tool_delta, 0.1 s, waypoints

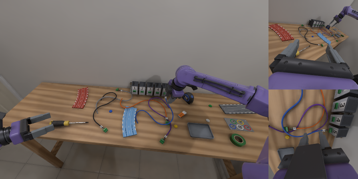R 203 499 479, -12 96 23, -14 -25 96, 40. L -397 473 304, 76 22 60, 64 -19 -74, 94. Base. Camera 1414, 0 67 74, 100 0 0

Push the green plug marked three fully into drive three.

R504491498506514463500 L500500499 B500500500
